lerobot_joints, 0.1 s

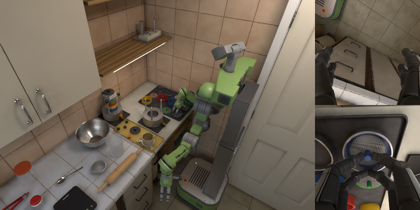R joints -26 -22 44 101 117 144 56, 413 -61 37, 22 0 -98, 0 100 0, 8, tips 19 -11 146, 18 13 146, -18 6 143, -18 -5 143. L joints 90 -6 72 51 109 160 -44, 77 638 100, 0 0 -100, -45 89 0, 126, tips 18 74 147, 18 -74 147, -18 -74 147, -18 74 147. Torso joints 751. Base. Camera -210 1144 1221, 44 -64 -63, -82 -57 0
{"right_j1.pos": -25.9, "right_j2.pos": -22.4, "right_j3.pos": 43.9, "right_j4.pos": 101.1, "right_j5.pos": 117.1, "right_j6.pos": 144.2, "right_j7.pos": 56.3, "right_grip.pos": 6, "right_thumb_x.pos": 18.5, "right_thumb_y.pos": -11.3, "right_thumb_z.pos": 146.4, "right_index_x.pos": 18.4, "right_index_y.pos": 12.6, "right_index_z.pos": 146.3, "right_middle_x.pos": -18.4, "right_middle_y.pos": 6.1, "right_middle_z.pos": 143.4, "right_ring_x.pos": -18.4, "right_ring_y.pos": -4.9, "right_ring_z.pos": 143.1, "left_j1.pos": 90.4, "left_j2.pos": -6.0, "left_j3.pos": 72.2, "left_j4.pos": 50.9, "left_j5.pos": 109.1, "left_j6.pos": 160.2, "left_j7.pos": -44.2, "left_grip.pos": 100, "left_thumb_x.pos": 18.4, "left_thumb_y.pos": 74.0, "left_thumb_z.pos": 146.6, "left_index_x.pos": 18.4, "left_index_y.pos": -74.1, "left_index_z.pos": 146.5, "left_middle_x.pos": -18.4, "left_middle_y.pos": -74.1, "left_middle_z.pos": 146.5, "left_ring_x.pos": -18.4, "left_ring_y.pos": 74.1, "left_ring_z.pos": 146.5, "t1.pos": 751.5, "forward.pos": 0.0, "left.pos": 0.0, "turn_left.pos": 0.0}

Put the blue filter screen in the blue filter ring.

{"right_j1.pos": -23.0, "right_j2.pos": -22.0, "right_j3.pos": 49.1, "right_j4.pos": 97.6, "right_j5.pos": 114.3, "right_j6.pos": 148.4, "right_j7.pos": 50.2, "right_grip.pos": 0, "right_thumb_x.pos": 18.5, "right_thumb_y.pos": 1.7, "right_thumb_z.pos": 140.4, "right_index_x.pos": 18.4, "right_index_y.pos": -6.4, "right_index_z.pos": 137.3, "right_middle_x.pos": -18.4, "right_middle_y.pos": -5.0, "right_middle_z.pos": 138.3, "right_ring_x.pos": -18.4, "right_ring_y.pos": 5.1, "right_ring_z.pos": 138.1, "left_j1.pos": 90.4, "left_j2.pos": -6.0, "left_j3.pos": 72.2, "left_j4.pos": 50.9, "left_j5.pos": 109.1, "left_j6.pos": 160.2, "left_j7.pos": -44.2, "left_grip.pos": 100, "left_thumb_x.pos": 18.4, "left_thumb_y.pos": 74.0, "left_thumb_z.pos": 146.6, "left_index_x.pos": 18.4, "left_index_y.pos": -74.1, "left_index_z.pos": 146.5, "left_middle_x.pos": -18.4, "left_middle_y.pos": -74.1, "left_middle_z.pos": 146.5, "left_ring_x.pos": -18.4, "left_ring_y.pos": 74.1, "left_ring_z.pos": 146.5, "t1.pos": 751.6, "forward.pos": -0.1, "left.pos": 0.1, "turn_left.pos": 0.0}
